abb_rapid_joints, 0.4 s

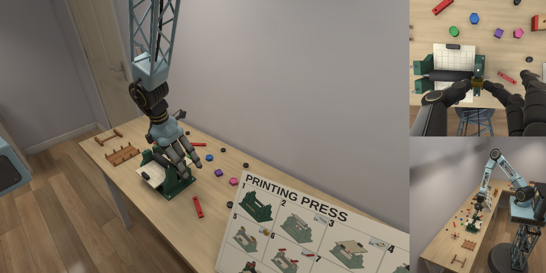R joints 43 54 37 133 68 -29 9, 542 -75 158, 17 -2 -99, -14 -99 0, 21, tips 0 -25 175, 30 98 175, 0 20 178, -30 95 176. Torso joints 750. Base. Camera 148 -519 640, 66 50 -56, 58 -81 -3
MoveAbsJ [42.7,54.0,36.9,133.2,67.9,-29.1,8.9], vmax, fine, tool0;
g_MoveTo 21.4;
Set_thumb [0.0,-24.6,175.3];
Set_index [30.3,98.4,175.2];
Set_middle [0.0,20.1,177.7];
Set_ring [-30.3,94.9,176.0];
Set_torso [749.6];
Set_base [0.0,0.0,0.0];

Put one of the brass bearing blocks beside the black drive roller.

MoveAbsJ [43.6,55.6,37.2,133.3,64.9,-30.1,11.7], vmax, fine, tool0;
g_MoveTo 6.9;
Set_thumb [0.0,-8.7,169.1];
Set_index [30.3,98.0,175.4];
Set_middle [0.0,-5.3,166.6];
